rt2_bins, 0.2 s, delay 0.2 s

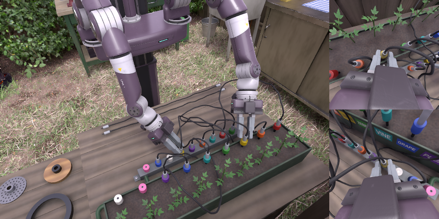R 533 -58 70, 53 43 -73, 64 -77 1, 22. L 631 156 136, 58 -35 -74, -51 -86 1, 22. Base. Camera 920 -247 706, -66 25 -70, 42 91 -6

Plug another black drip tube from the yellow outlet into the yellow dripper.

0 119 120 153 114 130 133 194 117 134 146 142 125 121 194 128 128 128
